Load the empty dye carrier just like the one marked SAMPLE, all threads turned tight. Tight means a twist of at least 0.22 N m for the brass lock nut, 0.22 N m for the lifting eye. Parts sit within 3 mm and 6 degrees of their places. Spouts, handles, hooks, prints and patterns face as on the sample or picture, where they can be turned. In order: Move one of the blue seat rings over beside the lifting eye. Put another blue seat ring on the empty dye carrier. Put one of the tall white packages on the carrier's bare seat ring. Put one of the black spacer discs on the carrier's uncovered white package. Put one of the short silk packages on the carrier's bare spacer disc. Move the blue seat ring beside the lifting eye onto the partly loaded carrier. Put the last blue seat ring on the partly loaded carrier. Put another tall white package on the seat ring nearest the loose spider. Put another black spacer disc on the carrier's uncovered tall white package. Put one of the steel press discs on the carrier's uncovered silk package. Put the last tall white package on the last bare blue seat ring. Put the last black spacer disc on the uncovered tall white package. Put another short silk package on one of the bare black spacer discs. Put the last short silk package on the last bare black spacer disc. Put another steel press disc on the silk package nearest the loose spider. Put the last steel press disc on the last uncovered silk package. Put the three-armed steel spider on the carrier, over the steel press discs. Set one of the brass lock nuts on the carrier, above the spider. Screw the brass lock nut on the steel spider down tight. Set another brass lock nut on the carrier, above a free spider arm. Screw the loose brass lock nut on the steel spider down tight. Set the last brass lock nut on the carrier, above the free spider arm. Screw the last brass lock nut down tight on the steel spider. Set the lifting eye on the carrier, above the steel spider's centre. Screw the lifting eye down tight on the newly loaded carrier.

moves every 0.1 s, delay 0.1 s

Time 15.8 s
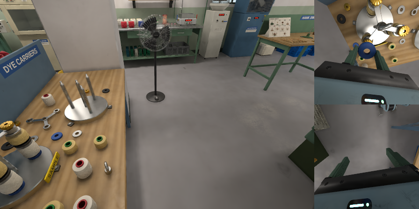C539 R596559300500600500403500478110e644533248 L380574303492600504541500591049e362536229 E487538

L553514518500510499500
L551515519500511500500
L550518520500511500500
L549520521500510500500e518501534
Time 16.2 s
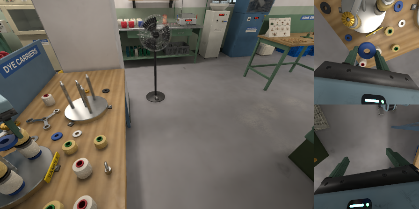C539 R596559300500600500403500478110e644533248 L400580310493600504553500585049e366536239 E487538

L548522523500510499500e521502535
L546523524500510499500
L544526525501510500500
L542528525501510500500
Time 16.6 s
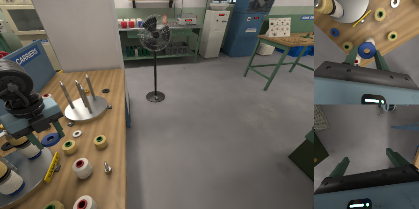C539 R596559300500600500403500478110e644533248 L420590320494600505565500576049e375538255 E487538

L540531525500511500500
L538534525500511499500
L534537525501510499500
L531540524501510500500
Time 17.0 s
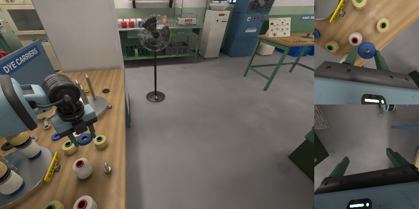C539 R596559300500600500403500478110e644533247 L437604331495600505576500565049e387544269 E487538

L526545521500510500500
L521548518501508500500
L514551513501506500500
L508549509
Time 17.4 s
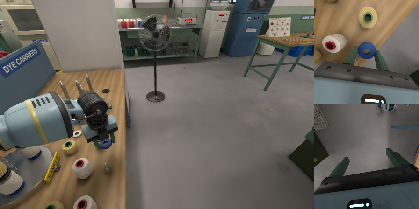C539 R596559300500600500403500478110e644533247 L448623339496600506584500555049e400554277 E487538

L503539504
L500527501
L499514500
L500504500500501500500
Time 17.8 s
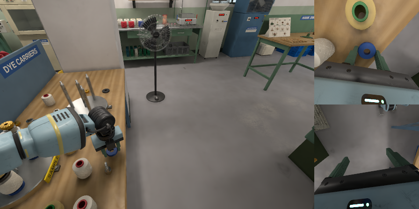C539 R596559300500600500403500478110e644533247 L449638341496600507585500553049e406564278 E487538

hold
L500500500500500500500
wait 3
L500503500
L500507500
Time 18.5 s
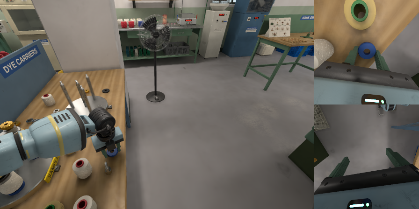C539 R596559300500600500403500478110e644533247 L449639341496600507585500553049e406564278 E487538

L500509500
L500508500
L500505500
hold
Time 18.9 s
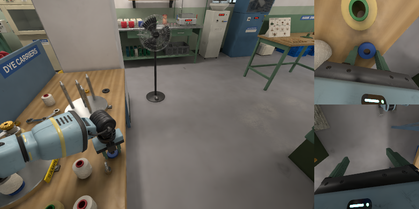C539 R596559300500600500403500478110e644533247 L449642341496600507585500553049e407566278 E487538

hold
L500501500
hold
L500502500
hold
hold
L500500500
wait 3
L500500500500500500515
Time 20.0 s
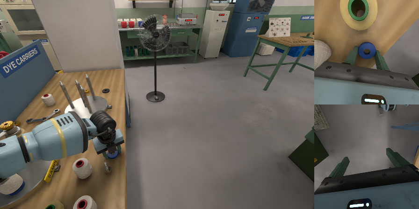C539 R596559300500600500403500478110e644533247 L449642341496600507585500553049e407566278 E487538

hold
hold
hold
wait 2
R500500500500513500462e499486491 L500491500
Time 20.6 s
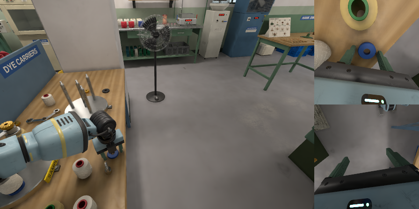C539 R596559300500600500403500478110e644533247 L449642341496600507585500553064e407566278 E487538

R500500500500527500500e497475485 L499480500
R500500499500541500500 L498464499
R500500500500550500500 L498455497
R500499500500555500500e494475487 L497447495
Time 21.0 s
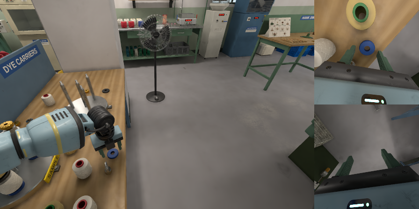C539 R596559300500600500401500514076e644525243 L449634341496600507585500553064e405562278 E487538

R500500500500556501500 L495447490499500500500
R499500500500556501500 L491447485498500499500
R500500500500556500500 L489451480
R500500500500556500500 L486453475498500499500
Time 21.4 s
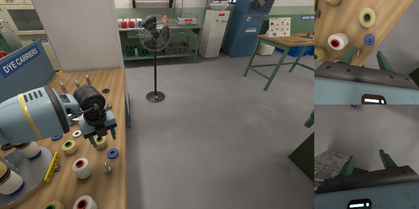C539 R596559300500600500442500582072e640515238 L447611337496600506585500553064e398550276 E487538

R500500500500556500500e485470488 L483456471498500499500
R500500499500556500500 L481459467498500499500
R500500499500556500500 L480462464498500499500
R500500500500556500500e479470491 L479466462
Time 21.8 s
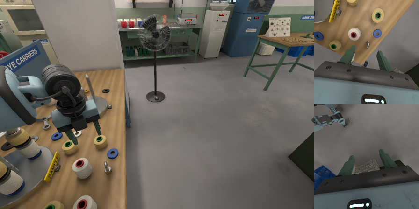C539 R596559300500600500522500598072e634503233 L440592325498600504585499553064e387541268 E487538

R500500500500556500500 L478468461498500499500
R500500500500554500500 L478471461
R499500500500552500500e485484497 L478474462498500499500
R500499500500551500500e494494499 L479476463
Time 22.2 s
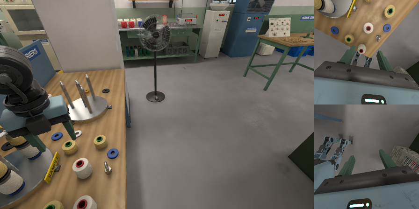C539 R596560300500600500586500550072e625490230 L431578308499600503585499552064e375536255 E487538

R501500500500550500500e498498499 L480478463498500500500
R501500500500550500500e499499499 L483482469
R500500500500551500500e500501500 L487488478
R499500500500548500500e502502501 L492492487
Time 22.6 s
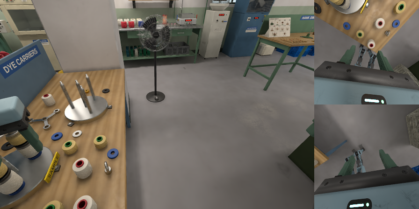C539 R596559300500600500598500478072e623488230 L422569293500600501585500552064e367533242 E487538

R500500501500539500500e507508502 L497497494
R500500501500527500500e510510503 L499499499
R500500500500513500500
hold
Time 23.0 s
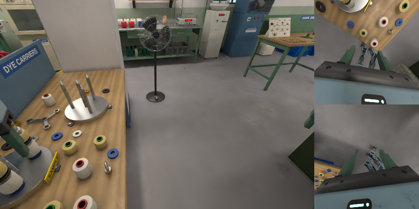C539 R596559300500600500569500428072e625491230 L420567289500600501585500552064e366533238 E487538

hold
R500500500
B500500501
B499499504
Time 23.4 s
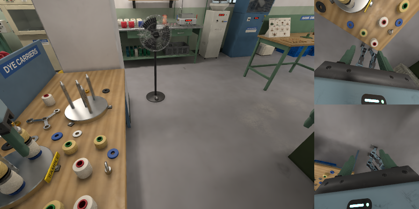C539 R596559300500600501567500426072e626491230 L420567289500600501585500552064e366533239 E487538

B498497509
B497496515
B496495520
B495493525
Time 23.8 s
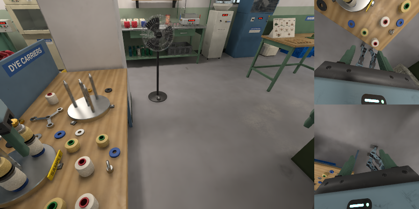C539 R596559300500600501567500426072e626491230 L420567289500600501585500552064e366533239 E487538

B494491529
B493490534
B492489539
B491488544
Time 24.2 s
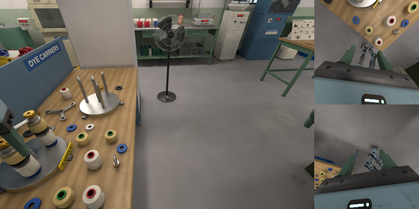C539 R596559300500600500567500426072e626491230 L420567289500600501585500552064e366533239 E487538

B490487549
B490485553
B489484557
B488483560
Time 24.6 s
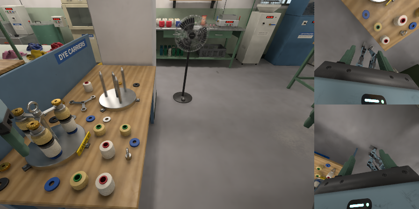C539 R596559300500600500567500426072e626491230 L420567289500600501585500552064e366533239 E487538

B488482564
B487481568
B486480571
B486479574
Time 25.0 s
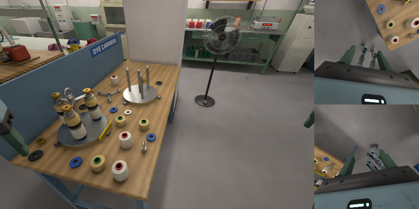C539 R596559300500600500567500426072e626491230 L420567289500600501585500552064e366533239 E487538

B486478576
B485477579
B484477581
B484476583
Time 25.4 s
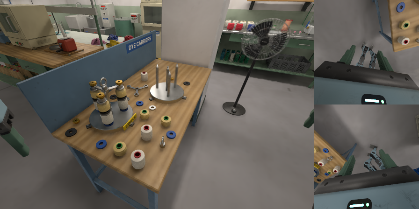C539 R596559300500600500567500426072e626491230 L420567289500600501585500552064e366533239 E487538

B484476584
B484475586
B484475587
B484475587
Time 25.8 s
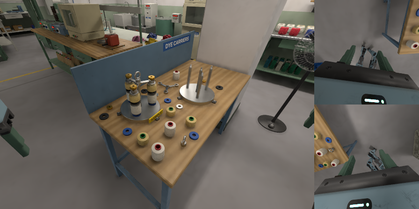C539 R596559300500600500567500426072e626491234 L420567289500600501585500552064e366533233 E487538

B484475587
B484475587
B484475587
B484475587
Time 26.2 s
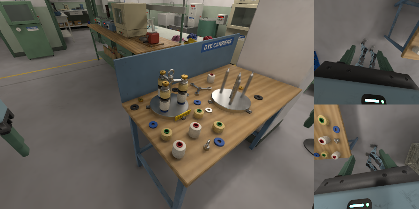C539 R596559300500600500567500426072e626491230 L420567289500600501585500552064e366533239 E487538

B484475586
B484476585
B484476583
B484477581
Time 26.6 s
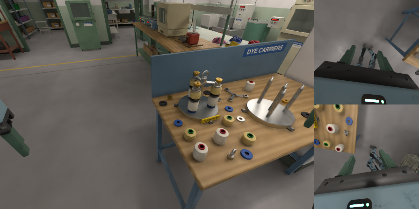C539 R596559300500600500567500426072e625491230 L420567289500600501585500552064e366533239 E487538

B485478579
B486478577
B486479574
B486480570
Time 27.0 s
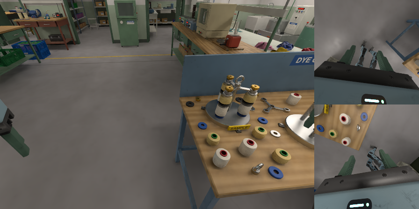C539 R596559300500600500567500426072e626491230 L420567289500600501585500552064e366533239 E487538

B487481567
R500500500 B488482564
B488483561
B489484557
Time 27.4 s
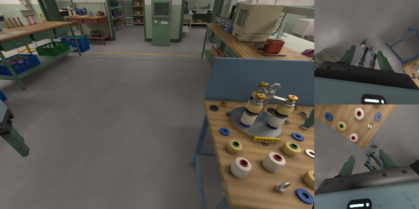C539 R596559300500600500567500426072e625491230 L420567289500600501585500552064e366533239 E487538

B490485553
B490486548
B491488544
B492489539
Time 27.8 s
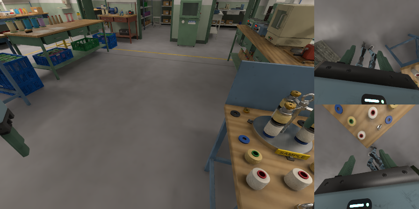C539 R596560300500600500567500426072e626491230 L420567289500600501585500552064e366533239 E487538

B493490535
B494492530
B495493525
B496495520
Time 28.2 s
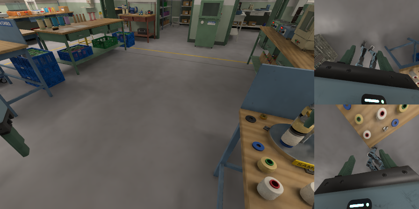C539 R596560300500600500567500426072e625491230 L420567289500600501585500552064e366533239 E487538

B497496514
B498497509
hold
hold
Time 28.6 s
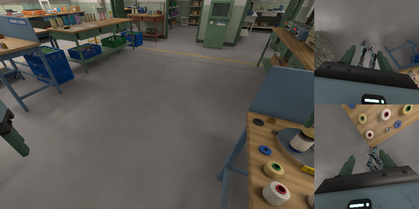C539 R596560300500600501567500426072e626491230 L420567289500600501585500552064e366533239 E487538

hold
hold
hold
hold
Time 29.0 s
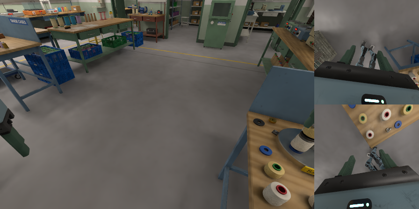C539 R596560300500600501567500426072e626491230 L420567289500600501585500552064e366533239 E487538

E495500
E475500
E444500
E410500
E383499
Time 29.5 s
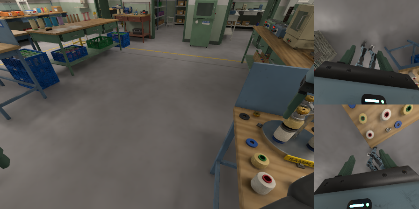C539 R586560312500600501577500436072e624491247 L413567278500600500577500563064e366533221 E479538

E368499
E368499
E384500
E413500
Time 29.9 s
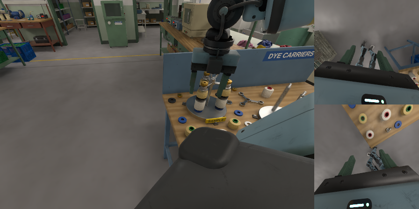C539 R530560345500600500599500485072e597491309 L400567226499600500533500594064e389533152 E448538

hold
hold
hold
hold
